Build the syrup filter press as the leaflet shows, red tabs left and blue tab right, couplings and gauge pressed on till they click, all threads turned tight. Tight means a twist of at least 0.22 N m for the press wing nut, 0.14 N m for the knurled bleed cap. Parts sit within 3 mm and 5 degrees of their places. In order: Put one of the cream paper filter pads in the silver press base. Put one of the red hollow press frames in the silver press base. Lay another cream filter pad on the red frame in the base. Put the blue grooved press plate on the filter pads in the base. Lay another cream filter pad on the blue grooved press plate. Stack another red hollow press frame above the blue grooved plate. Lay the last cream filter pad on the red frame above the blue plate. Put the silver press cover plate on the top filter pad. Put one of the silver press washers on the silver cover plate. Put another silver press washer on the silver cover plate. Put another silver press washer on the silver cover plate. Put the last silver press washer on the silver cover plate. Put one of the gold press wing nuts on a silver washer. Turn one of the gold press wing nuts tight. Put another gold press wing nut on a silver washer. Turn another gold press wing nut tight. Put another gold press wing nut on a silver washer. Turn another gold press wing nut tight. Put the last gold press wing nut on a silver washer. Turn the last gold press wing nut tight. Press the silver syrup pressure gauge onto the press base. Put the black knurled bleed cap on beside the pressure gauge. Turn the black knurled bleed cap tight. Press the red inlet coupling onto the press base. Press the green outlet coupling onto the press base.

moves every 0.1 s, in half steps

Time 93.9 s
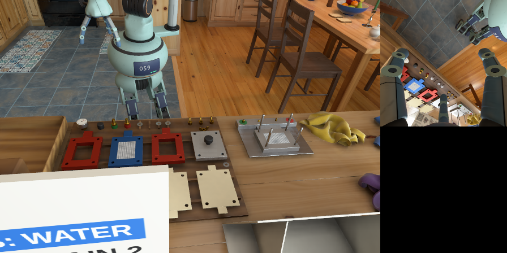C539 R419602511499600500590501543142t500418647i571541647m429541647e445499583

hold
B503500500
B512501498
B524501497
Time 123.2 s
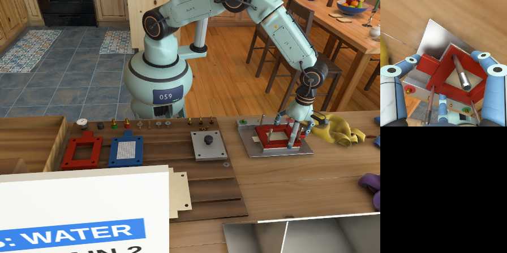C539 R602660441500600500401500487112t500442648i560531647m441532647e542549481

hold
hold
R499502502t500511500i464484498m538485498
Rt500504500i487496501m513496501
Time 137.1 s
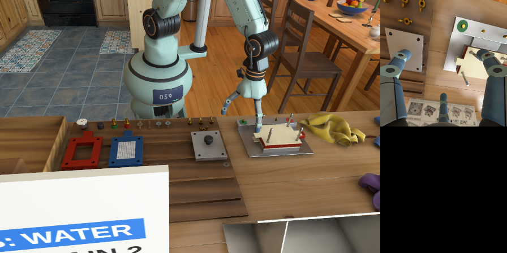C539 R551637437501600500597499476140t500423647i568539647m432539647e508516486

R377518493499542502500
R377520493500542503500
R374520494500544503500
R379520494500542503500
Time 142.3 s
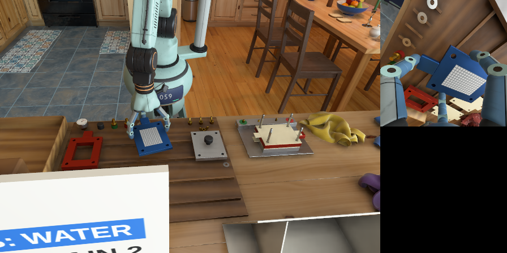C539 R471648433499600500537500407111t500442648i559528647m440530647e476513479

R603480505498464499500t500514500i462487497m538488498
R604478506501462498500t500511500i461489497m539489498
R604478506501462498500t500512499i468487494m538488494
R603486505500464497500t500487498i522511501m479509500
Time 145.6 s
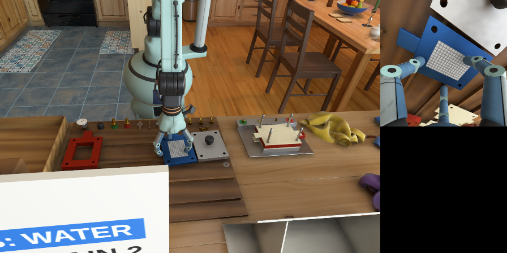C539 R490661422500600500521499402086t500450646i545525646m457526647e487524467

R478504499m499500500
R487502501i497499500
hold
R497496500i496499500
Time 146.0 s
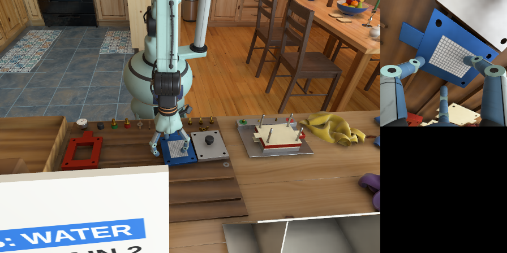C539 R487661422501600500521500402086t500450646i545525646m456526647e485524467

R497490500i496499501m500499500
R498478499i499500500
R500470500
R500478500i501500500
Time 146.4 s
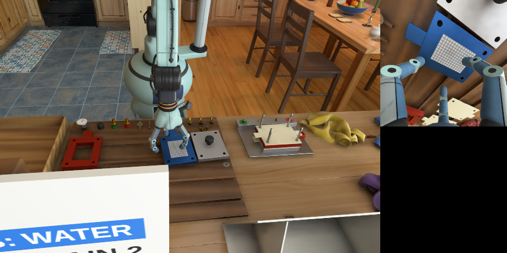C539 R487656422500600500521500402084t500450646i542525646m456525647e485521470

Ri501500500
hold
hold
R517498507491504499500t500488500i511506500m490506499
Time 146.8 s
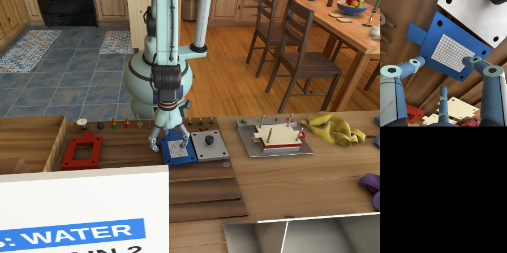C539 R487656422500600499520499402085t500450646i543525647m456525647e485521470

R534496514482508497500t500476500i521512500m480512499
R544496521480508498500t500475500i523513500m478513500
R542496520478508496500
R539496518481508496500t500493500
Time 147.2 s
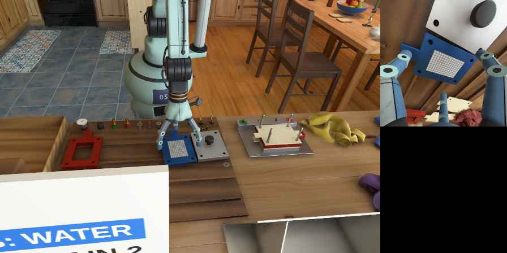C539 R497655426502599483514483402138t500423647i567539647m433538647e488517476

R531496515485506497500
R519498508490504497500
hold
hold
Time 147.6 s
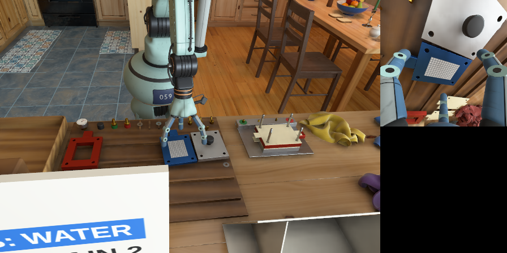C539 R500654427503597477511477403141t500422647i568539647m432539647e490515478

R500500500
R500502500
R500512500
R500524500
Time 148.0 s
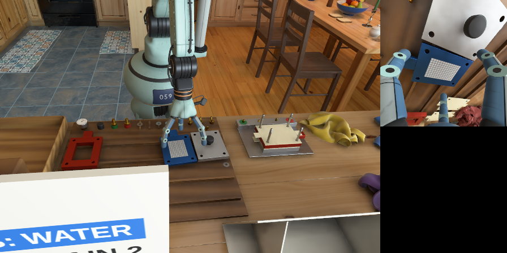C539 R500656427503597478511477403141t500422647i568539647m432539647e490516478

R496526499
R491520499
R482510497
R476504495
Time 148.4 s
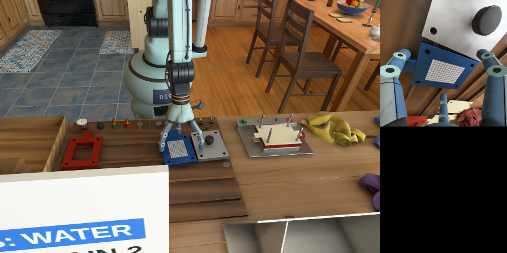C539 R497660426503597478511477403141t500422647i568539647m432539647e490519474

R474502496
R475500494
R473500493
R472500495
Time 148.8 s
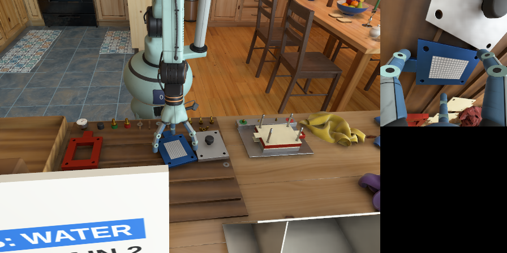C539 R492660425503597478511478403141t500422647i568539647m432539647e487519473

R474500496t500501500
R476500495
hold
hold
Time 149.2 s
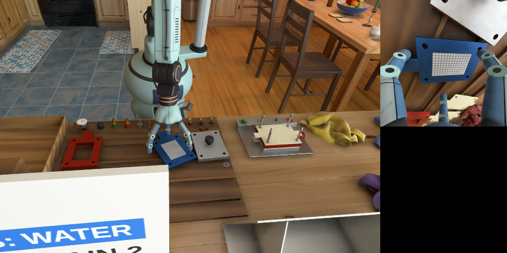C539 R488660424503597478511478403140t500422647i568539647m432539647e485519473

hold
R502496501
R504490501
R504478501
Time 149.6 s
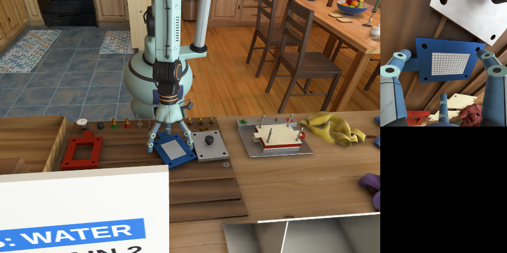C539 R488658424503597478511477403140t500422647i568539647m432539647e485518474

R502468504502498501500
R497476510509486504500
R493488517515472506500
R488494523521460508500
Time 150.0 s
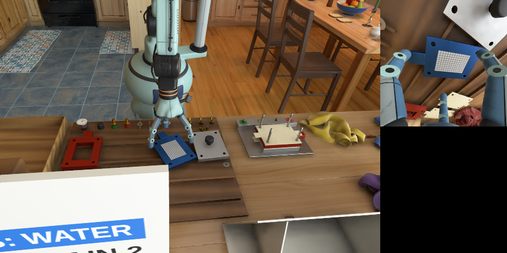C539 R487654427502599486526485405140t500423647i568539647m432539647e484515477

R486494527524456507500
R489496522521464505500
R492496514515474503500
R497498508509486501500
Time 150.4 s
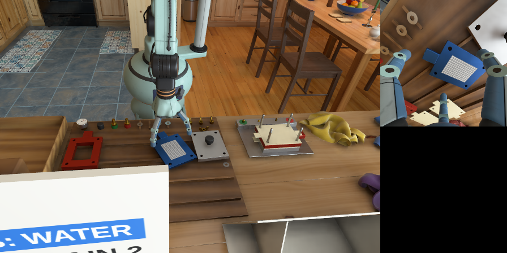C539 R485653432500600499549499413140t500423647i568539647m432539647e484515477

hold
hold
R500518500
R497536500
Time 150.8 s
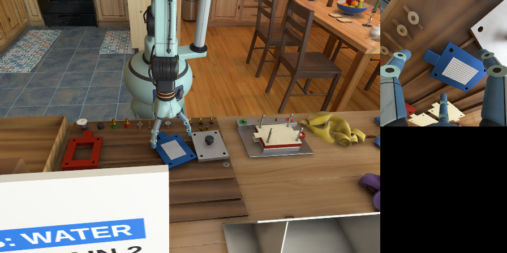C539 R485655432500600500549500413140t500423647i568539647m432539647e484516476

R498542499
R500542500
R500536500
R500528500
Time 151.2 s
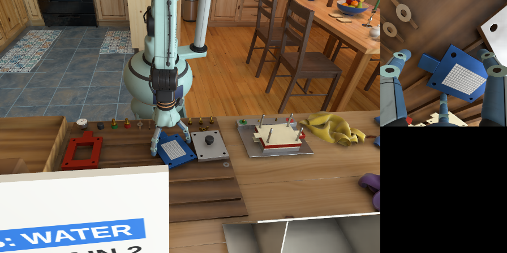C539 R485664432500600500549500413140t500423647i568539647m432539647e484522469

R500514500
hold
hold
Rt500505500i495497500m505498500
Rt500512500i490494500m510495500
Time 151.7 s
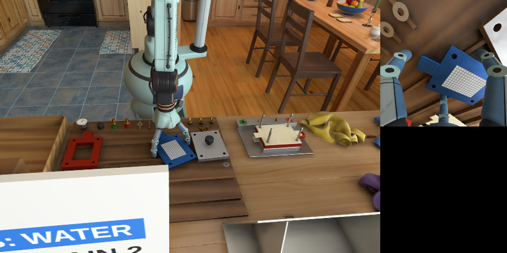C539 R485665432501600500549500413133t500426647i565537647m435538647e484523468

Ri490494500m509495500
Rt500508500i494497500m509495500
Rt500505500i502502500m498501500
Rm498502500
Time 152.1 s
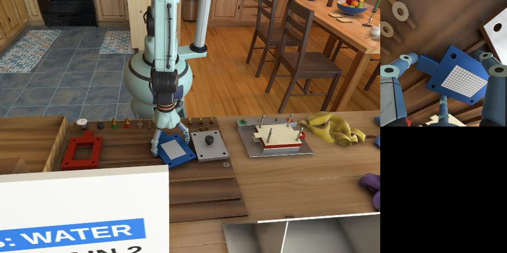C539 R485665432500600500549500413122t500437647i563535646m438535647e484523468

Rt500499500i497499501m503500501
Rt500498501i487493502m512494502
Rt500508501i476487501m523487501
Rt500519501i466481499m534481499
Rt500519500i465483499m535482498
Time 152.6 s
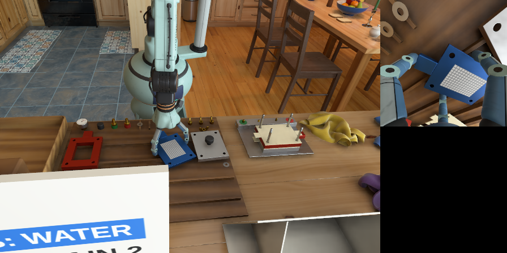C539 R485665432500600500549500413116t500438648i560531647m440531647e484523468

hold
hold
Ri465484499m535484499
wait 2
R500478500
R502452501500498500500
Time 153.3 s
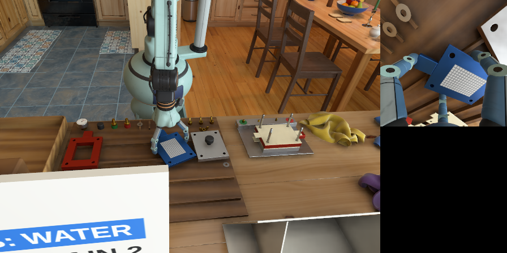C539 R485662432500600501549500413115t500438648i560531647m440531647e484522469

R512430501500496500500i465485499m535486499
R526418501498492499500
R555430502498480499500
R584454506500468500500
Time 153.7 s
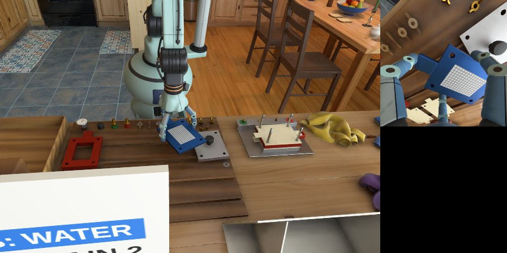C539 R494647433500600500559500419115t500438648i560531647m440531647e486513480

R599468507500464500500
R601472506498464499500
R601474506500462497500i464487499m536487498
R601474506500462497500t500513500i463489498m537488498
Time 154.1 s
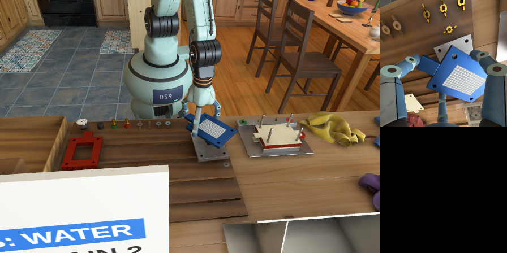C539 R516642434499600500579501439111t500443648i560529647m441530647e494512485

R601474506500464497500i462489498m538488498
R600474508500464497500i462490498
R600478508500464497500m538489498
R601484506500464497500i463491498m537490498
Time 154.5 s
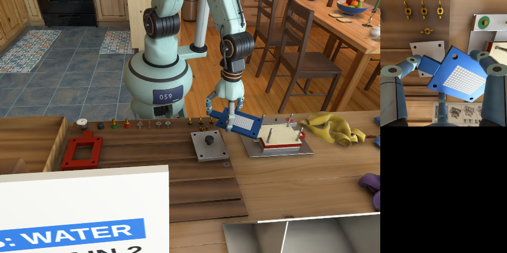C539 R538637436499600500593501463110t500445648i560529647m440530647e502513487

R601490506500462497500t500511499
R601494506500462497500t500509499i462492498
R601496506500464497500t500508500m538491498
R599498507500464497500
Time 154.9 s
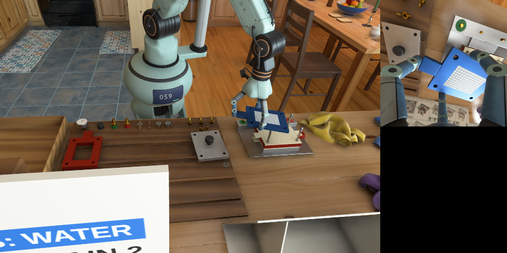C539 R561636437499600500600501491110t500445648i560530647m440530647e512518486

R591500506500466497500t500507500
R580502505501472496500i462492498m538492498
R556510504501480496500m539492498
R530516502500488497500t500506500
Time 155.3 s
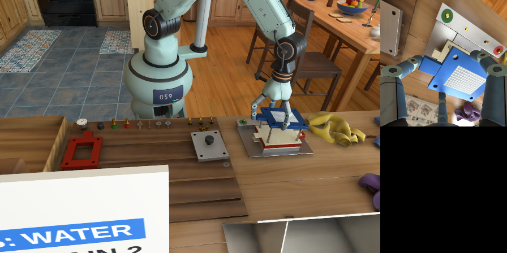C539 R576638438499600500600501510110t500445648i560530647m440530647e521525484

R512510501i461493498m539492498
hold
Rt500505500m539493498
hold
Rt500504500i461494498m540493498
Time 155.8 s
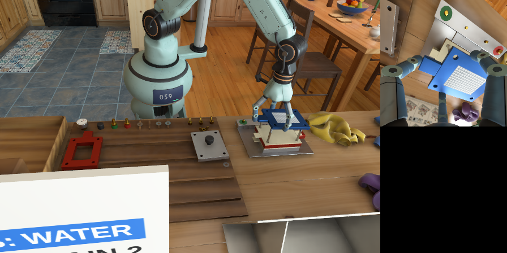C539 R576639438500600500599500511110t500445648i560530647m440530647e523526484

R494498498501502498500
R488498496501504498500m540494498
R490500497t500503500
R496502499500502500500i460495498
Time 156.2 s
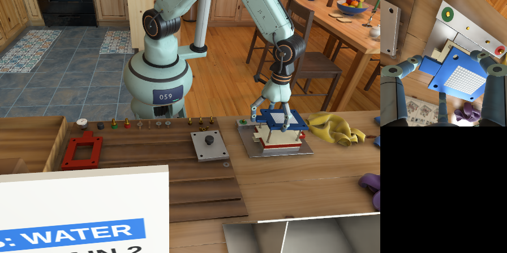C539 R575639438500600500600500509110t500445648i560530647m441531647e522525484

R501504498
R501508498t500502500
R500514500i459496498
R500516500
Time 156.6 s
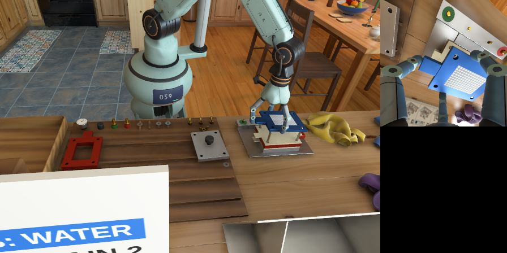C539 R575642438500600500600500509110t500445648i560530647m441531647e522526483

R501508498t500502500m540494497
hold
hold
R500512500
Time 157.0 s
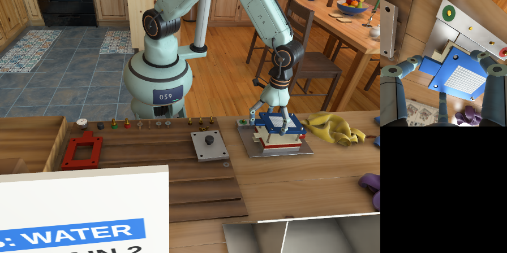C539 R575643438499600500600501509110t500445648i560530647m441532647e523527482

R500526500
R500534500
R500536500500502497500
R502536501
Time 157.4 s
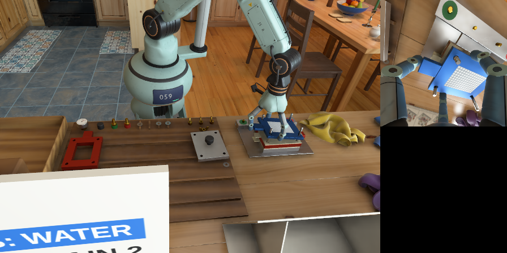C539 R575650438500600500600500509110t500445648i560530647m441532647e525530480

R500534503
R502526501
R500516500
R500508500
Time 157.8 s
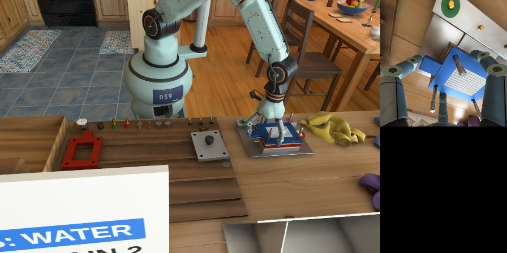C539 R575656438501600500600499509110t500445648i560530647m441532647e527533479

hold
hold
R500506500500500503500t500501500i479496501m519493501
Rt500499500i500500501m500500501
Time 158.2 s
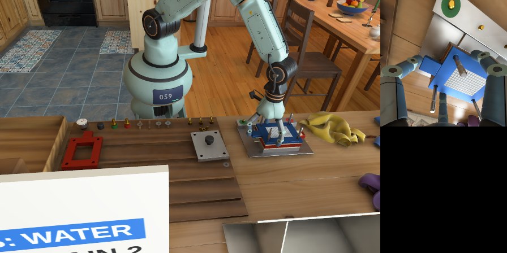C539 R575656438500600500600500509111t500445648i561530647m440532647e527533479

Rt500498500i502501500m498501500
Rt500496500i503503500m497503500
Rt500486500i508507500m492506500
Rt500483500i510510499m490508500
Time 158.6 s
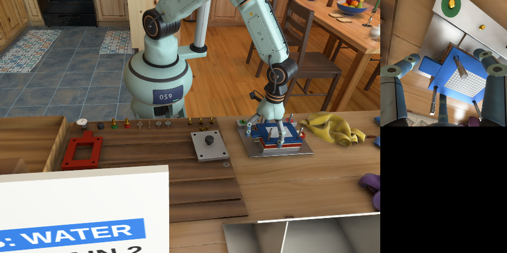C539 R575657438500600500600500509129t500435649i568535647m433537647e527534478

Rt500484499i505507500m495505500
Rt500490498i499502500m500501500
hold
Rt500497499
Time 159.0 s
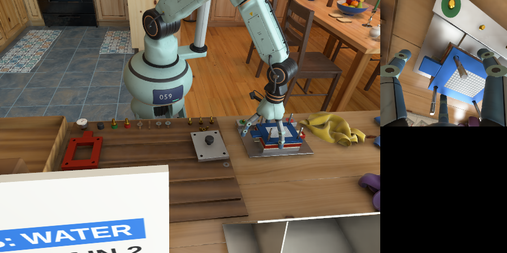C539 R574657438500600500600500509141t500422647i569539647m431539647e527534478

R500486500
R500462500
R500434500
R496412499500502500500
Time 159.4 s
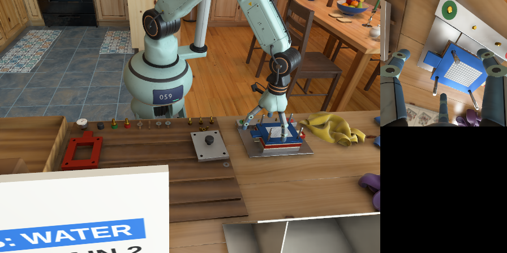C539 R574646438500600500600500509142t500421647i569539647m431539647e524529481

R477418491500510500500
R447442474500520500500
R419472462502530501500
R402494452502536501500
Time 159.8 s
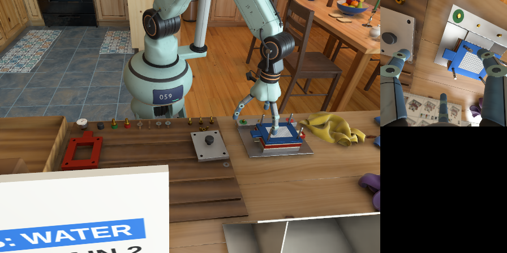C539 R561636432500600500600500491142t500421647i569539647m431539647e515521483

R390506448500540500500
R388512447500542500500
R390518448500542500500
R390520448500540503500
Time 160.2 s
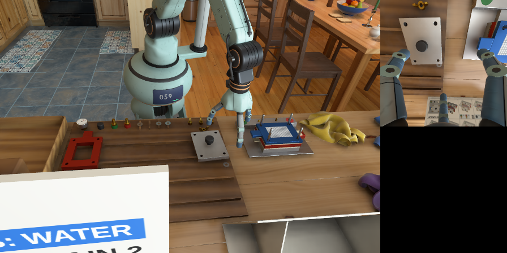C539 R537639420501600500592499461142t500421647i569539647m431539647e505520478

R390522448500540503500
R391522446499542502500
R388522447499542502500
R388520447499540502500
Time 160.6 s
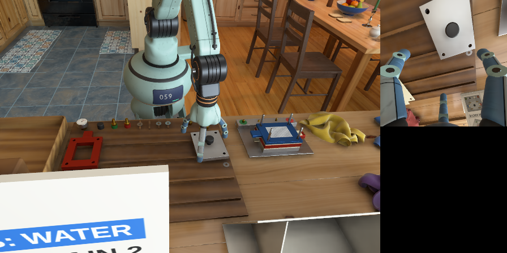C539 R512643408501600501575500434142t500421647i569539647m431539647e496522471

R390522448499540502500
R391522449499540502500
R391522449499540502500
R389522445499542502500
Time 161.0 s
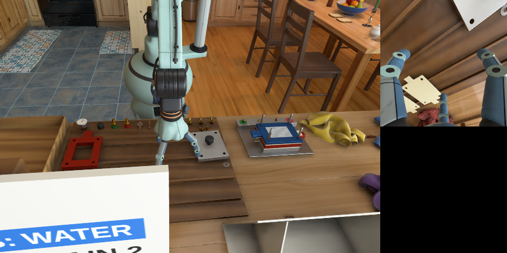C539 R488648397501600500551500414142t500421647i569539647m431539647e485527463

R392522448499540502500
R391520449499540502500
R396520453499538502500
R408520456500534500500
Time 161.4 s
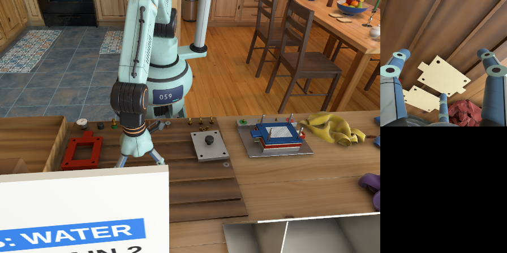C539 R465653386500600500524500403142t500421647i569539647m431539647e474536456

R428514466500528500500
R449510476499520502500
R470506486499510502500
hold
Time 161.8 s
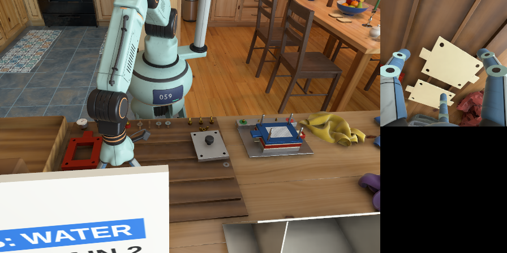C539 R455655382500600501511500401142t500421647i569539647m431539647e468542452

hold
hold
hold
R498516499
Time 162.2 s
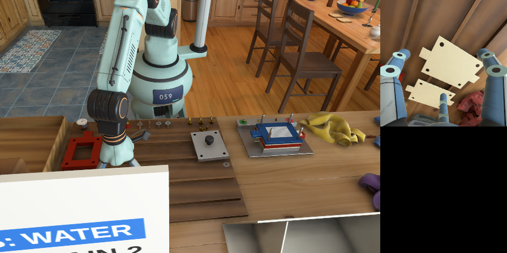C539 R455655382500600500512500401142t500421647i569539647m431539647e468542452

R498532499
R498538499500502500500
R500536500
R500532500
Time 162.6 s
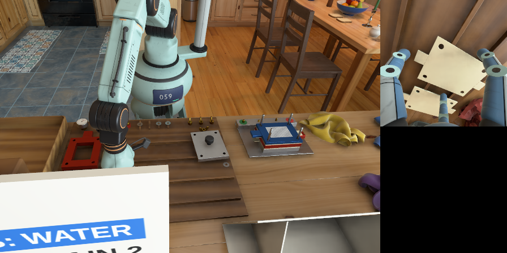C539 R455663381500600500511500401142t500421647i569539647m431539647e467547449

R500524500
R500514500
hold
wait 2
Rt500510500i491495500m509495500
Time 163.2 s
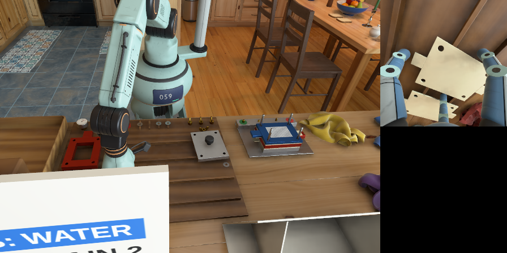C539 R455665381500600500511500401142t500421647i569539647m431539647e467549448

Rt500504501i496498501m504498501
Rt500503499i498499499m502499499
Rt500501499i497499499m502499499
Ri497499499m502499499
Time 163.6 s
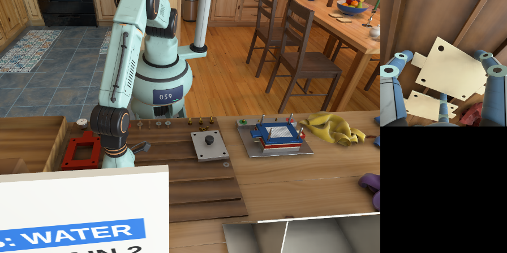C539 R455665381500600500511500401130t500427646i563536647m437536647e467549448

Rt500503500i496498500m504498500
Rt500500501i498499501m502499501
Rt500503501i495497501m505498501
hold
Ri494497501m505497501
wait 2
